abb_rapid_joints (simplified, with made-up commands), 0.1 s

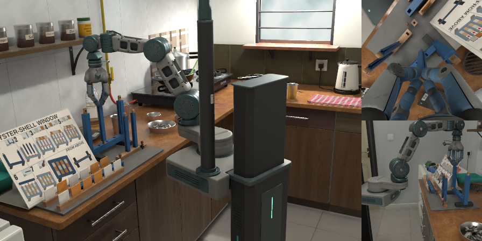R joints 5 -39 22 70 -3 89 18, 566 225 1096, -1 0 -100, 94 33 -1, 6, tips 0 -12 157, 10 0 157, 0 13 157, -10 0 157. Torso joints 587. Base. Camera -1015 1099 1548, 73 -62 -30, -66 -75 -4
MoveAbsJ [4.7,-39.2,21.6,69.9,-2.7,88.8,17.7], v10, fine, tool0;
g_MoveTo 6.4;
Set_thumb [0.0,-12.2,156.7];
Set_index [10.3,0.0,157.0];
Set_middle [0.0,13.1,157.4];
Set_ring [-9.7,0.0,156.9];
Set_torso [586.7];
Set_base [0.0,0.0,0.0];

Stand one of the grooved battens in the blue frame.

MoveAbsJ [6.2,-40.7,28.1,60.7,-1.1,91.1,16.0], v400, fine, tool0;
g_MoveTo 0.0;
Set_thumb [0.0,9.6,143.2];
Set_index [-21.2,0.0,133.2];
Set_middle [0.0,-20.3,134.5];
Set_ring [20.8,0.0,133.3];
